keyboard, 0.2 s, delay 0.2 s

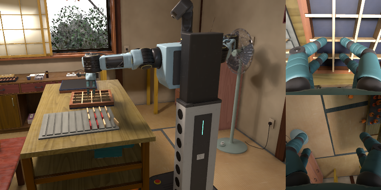R 323 436 1873, 0 100 0, -100 0 -9, 102, tips 18 -59 131, 19 59 131, -19 59 131, -19 -59 131. L -343 499 1596, -5 100 -1, -20 0 98, 24, tips 19 20 131, 19 -20 131, -19 -20 130, -19 21 131. Base. Camera 587, 0 31 95, 100 0 0

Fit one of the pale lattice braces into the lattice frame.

R> x1 B -1 0 0.6
